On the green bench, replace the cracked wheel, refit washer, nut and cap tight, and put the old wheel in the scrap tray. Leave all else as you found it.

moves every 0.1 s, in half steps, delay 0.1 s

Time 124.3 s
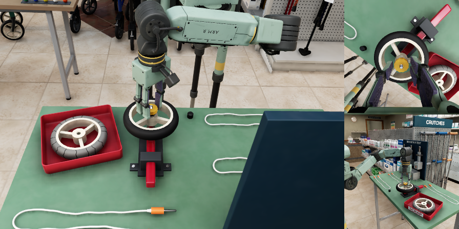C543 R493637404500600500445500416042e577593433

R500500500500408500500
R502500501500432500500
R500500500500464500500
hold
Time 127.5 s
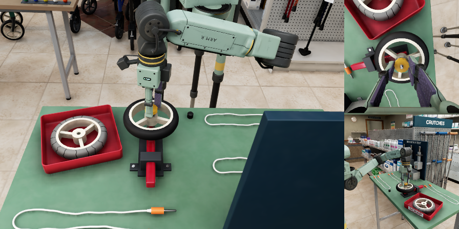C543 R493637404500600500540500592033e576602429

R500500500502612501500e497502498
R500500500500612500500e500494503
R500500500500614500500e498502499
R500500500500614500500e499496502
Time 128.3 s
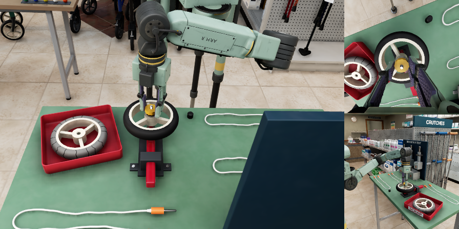C543 R493637404500600500588500452033e576603428

R500500500500592500500
R500500500500566500500
R500500500500538500500
hold
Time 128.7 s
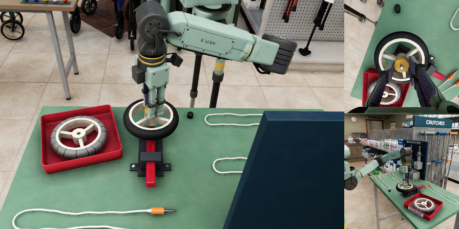C543 R493637404500600500544500410033e575607426

hold
hold
R500500500500500500510
R500500500500500500509
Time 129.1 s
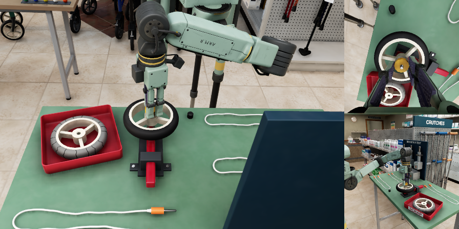C543 R493637404500600500542500409033e575607426

hold
hold
hold
hold
R500500500500486500500
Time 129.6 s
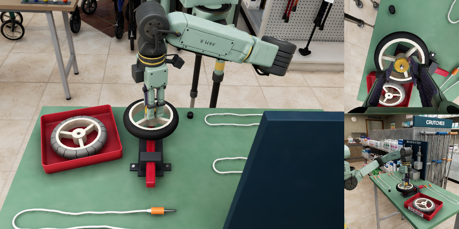C543 R493637404500600500542500409042e575607426

R500500500500462500500
R500500500500432500500
R500498500500408500500
R500498500500392500500
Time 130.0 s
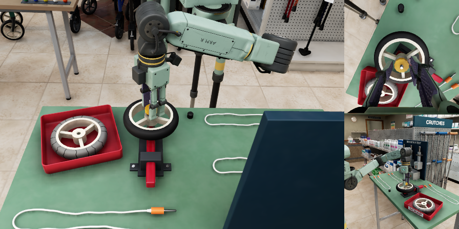C543 R493637404500600500571500430042e576603428

R500500500500388500500e505452524
R500500500500386500500
R500498500500386500500
R500498500500388500500e502488507
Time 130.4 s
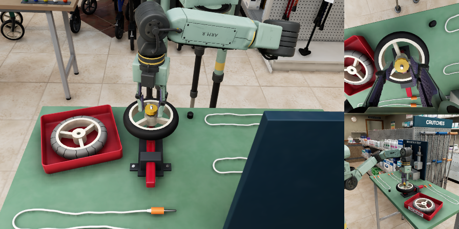C543 R493637404500600500600500506042e577594433

R500500500500390500500e501504498
R500502500500390500500e501504498
R500500500500388500500e502498501
R500498500500388500500e502498501
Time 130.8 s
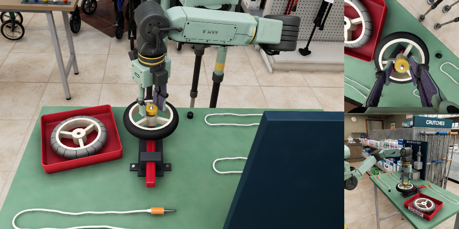C543 R493637404500600500563500577042e577594433

R501500498500386500500e501506498
R500500500500390500500e500502500
R500500500500388500500e500504497
R500498500500386500500e500494503
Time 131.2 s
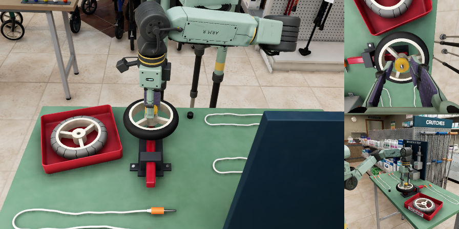C543 R493637404500600500484500599042e577594433

R500500500500390500500e500500500
R500500500500388500500e500502500
R500500500500390500500e500502500
R500500500500386500500e499496502
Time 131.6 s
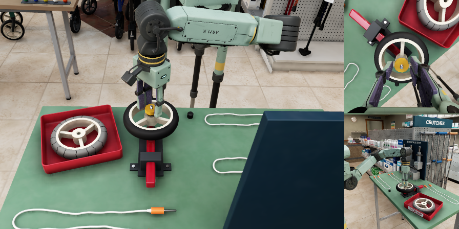C543 R493637404500600500416500554042e577594433

R500500500500388500500e499496502
R500500500500388500500e500504497
R500500500500388500500e498500499
R500500500500388500500e500504497
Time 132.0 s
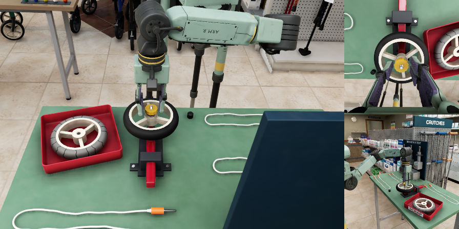C543 R493637404500600500403500474042e577594433

R502500501500390500500e499496502
R500500500500390500500e500500500
R500498500500388500500
R500500500500400500500e498474513
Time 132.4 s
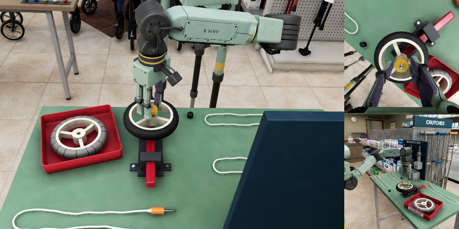C543 R493637404500600500454500411042e577593434

R500500500500418500500
R500500500502448501500
R500500500502478501500
hold
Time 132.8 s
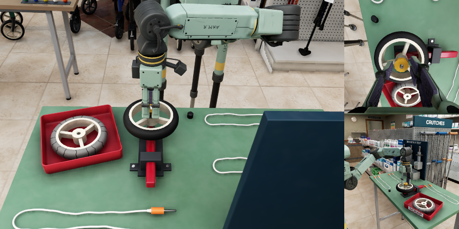C543 R493637404500600500504500400042e577588436

hold
R500500500500500500487
hold
hold
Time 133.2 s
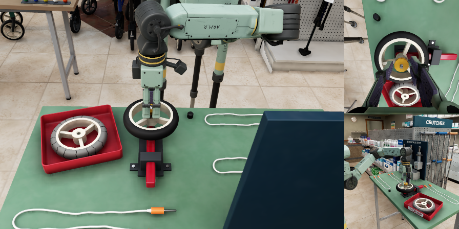C543 R493637404500600500505500400038e577588436

hold
hold
hold
R500500500498514499495
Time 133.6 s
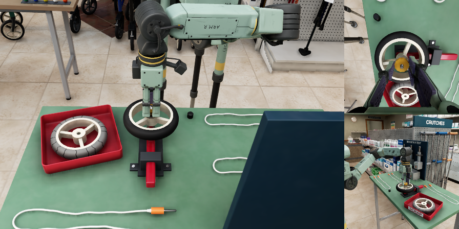C543 R493637404500600500505500400033e577588436

R500500500498538499500
R501500498500566500500
R501500498500592500500e500540477
R501500498500608500500
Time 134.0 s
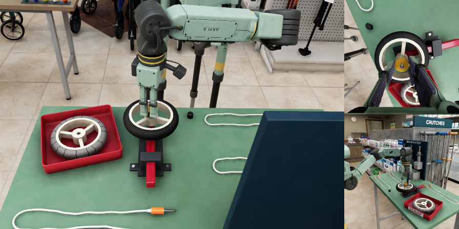C543 R493637404500600500460500409033e577594433

R498500499500610500500
R498500499500610500500
R498500499500614500500
R498500499500614500500e499518492
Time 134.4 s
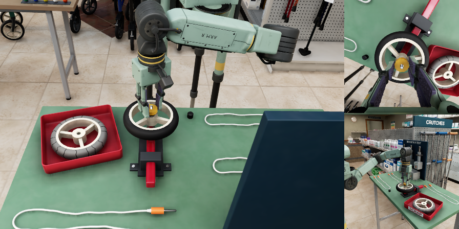C543 R493637404501600500405501468033e576602429

R498500499502614501500e501512496
R498500499502612501500e502498501
R498500499500610500500e500502500
R498500499499610502500e503498502
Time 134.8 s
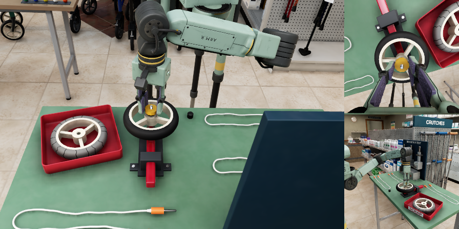C543 R493637404501600500413500549033e576603428

R498500499500614503500e502500501
R498500499500612500500e502492504
R498500499500612500500
R497500500502612501500e502498501
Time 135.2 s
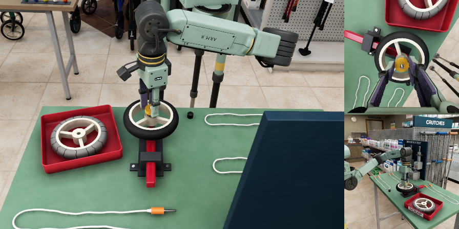C543 R493637404501600500477500597033e576603428

R499500502502614501500e502500501
R499500502500614500500e502494504
R500500500500614500500
R500500500502614501500e501502498
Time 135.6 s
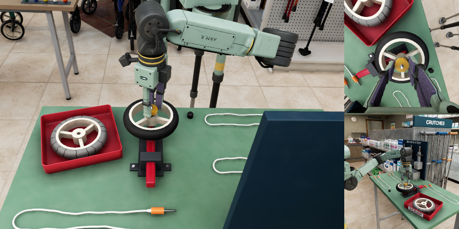C543 R493637404500600500558500581033e576603428

R500500500502610501500e500500500
R500500500500612500500e502492504
R500500500500610500500e498502499
R500500500500614500500e502496501
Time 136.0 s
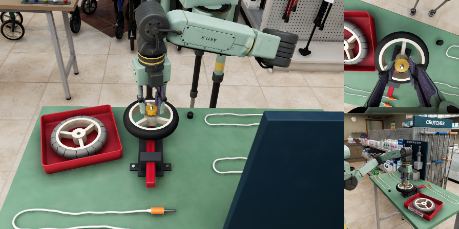C543 R493637404500600500599500512033e576603428

R500500500500612500500e500500500
R500500500500612500500e503496502
R500500500500612500500e498502499
R500500500500602500500
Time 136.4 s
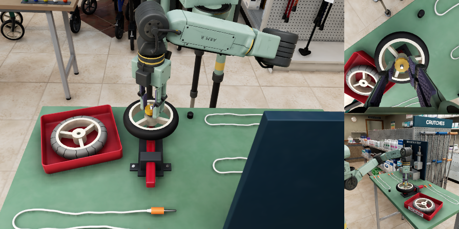C543 R493637404500600500576500435033e576603429

R500500500500582500500
R500500500500554500500
R500500500500524500500
hold
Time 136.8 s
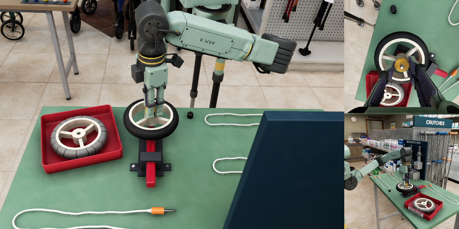C543 R493637404500600500542500409033e575606427

hold
R501500498500500500510
R501500498500500500509
R500500500
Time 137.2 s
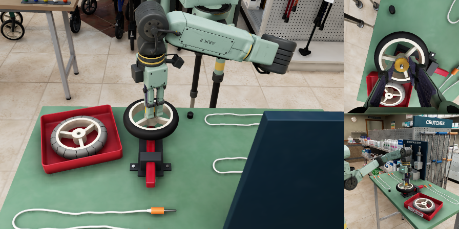C543 R493637404500600500542500409040e575606427

hold
R500500500500496500500
R500500500500474500500
R500500500500448500500
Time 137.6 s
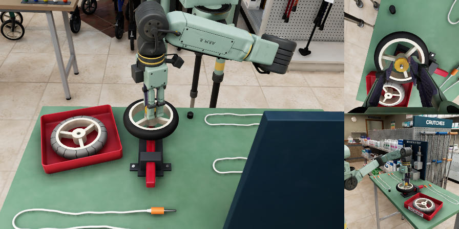C543 R493637404500600500549500413042e575606427

R500500500500420500500
R500500500499398502500
R500500500500392500500e509458522
R500500500500390500500
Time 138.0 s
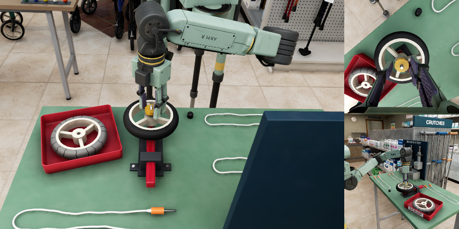C543 R493637404500600500593500464042e576599430

R500500500500388500500
R500500500500388500500e501486508
R500498500500386500500e502496504
R500500500500388500500e502500501
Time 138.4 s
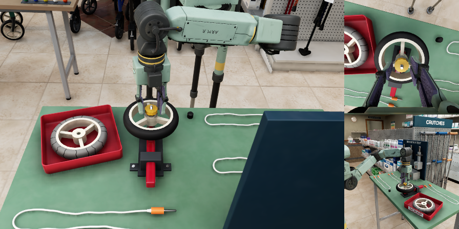C543 R493637404500600500589500545042e577594433

R500500500500388500500e500504497
R500500500500386500500e501502498
R500500500500386500500e502500501
R500500500500390500500e500496503
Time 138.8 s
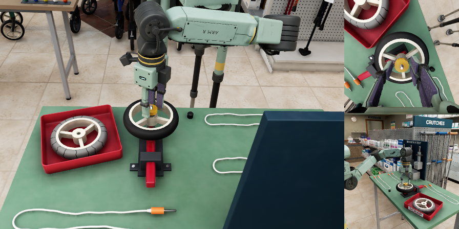C543 R493637404500600500526500597042e577594433

R500500500500388500500e501504498
R500500500500388500500e501504498
R500500500500386500500e500506497
R500500500498386499500e500496503
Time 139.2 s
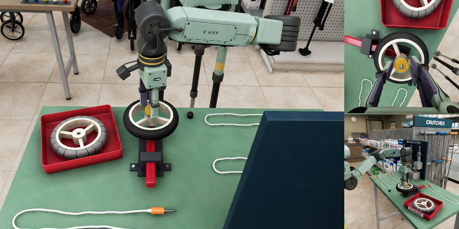C543 R493637404500600500446500584042e577594433

R500500500500386500500e500498500
R500500500500388500500e500504497
R501500498500388500500e500500500
R500500500500386500500e499498502
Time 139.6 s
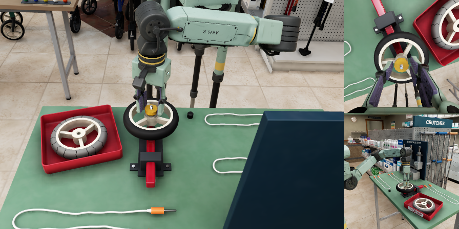C543 R493637404500600500401500516042e577594433

R500500500500388500500e500494503
R500500500500388500500e500504497
R500500500500388500500e499496502
R500500500500390500500e500500500
